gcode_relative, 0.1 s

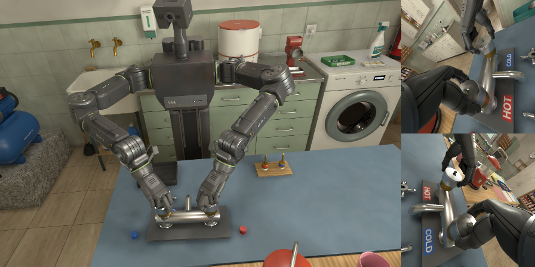R 619 -73 115, 0 0 -100, 72 69 0, 49, tips 13 7 105, 20 69 106, 5 69 105, -8 33 52, -18 33 47. L 621 75 116, 0 0 -100, -70 71 0, 49, tips 13 -8 105, 20 -69 105, 5 -70 105, -8 -34 51, -18 -33 46. Base. Camera 1136 67 735, -82 -1 -57, 3 100 -6

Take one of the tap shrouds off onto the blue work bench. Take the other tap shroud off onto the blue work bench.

T1 G91 G1 X0.0 Y-0.2 Z17.0 A0.0 B0.0 C0.0 S34.1
T1 M100 (ring) 0.1 0.0 -1.4
T1 M100 (little) 0.0 0.2 -0.9
T2 G91 G1 X0.0 Y0.3 Z17.3 A0.0 B0.0 C0.0 S33.8
T2 M100 (ring) 0.1 0.1 -1.1
T2 M100 (little) -0.3 -1.1 -1.2
